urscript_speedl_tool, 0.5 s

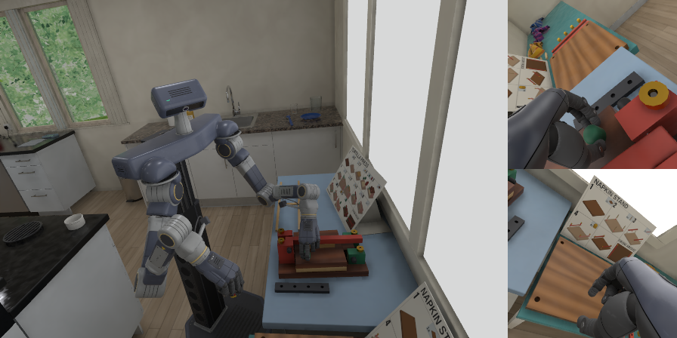R -153 645 571, 0 100 0, 95 0 -32, 18, tips 15 24 125, 16 69 125, 7 44 74, -10 40 66, -22 39 59. L 99 794 849, 0 100 1, 21 -1 98, 20, tips 17 -33 123, 24 -67 125, 6 -69 125, -10 -41 59, -21 -40 54. Base. Camera 887, -6 43 90, 99 13 0

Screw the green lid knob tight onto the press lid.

speedl(in_tool([0.000, 0.001, 0.000, 0.00, 0.00, 0.00]), a=5) # right
rq_move(208) # right
set_thumb([0.000, 0.000, 0.000]) # right
set_index([0.000, 0.000, 0.000]) # right
set_middle([0.000, 0.000, 0.000]) # right
set_ring([0.000, 0.000, 0.000]) # right
set_little([0.000, 0.000, 0.000]) # right
speedl(in_tool([-0.004, -0.002, 0.001, 0.00, 0.00, 1.67]), a=5) # left
rq_move(198) # left
set_thumb([0.004, 0.017, 0.004]) # left
set_index([0.000, -0.006, 0.000]) # left
set_middle([0.000, -0.010, 0.002]) # left
set_ring([0.000, 0.000, 0.001]) # left
set_little([-0.001, 0.002, 0.001]) # left
set_base([0.000, 0.000, 0.000])
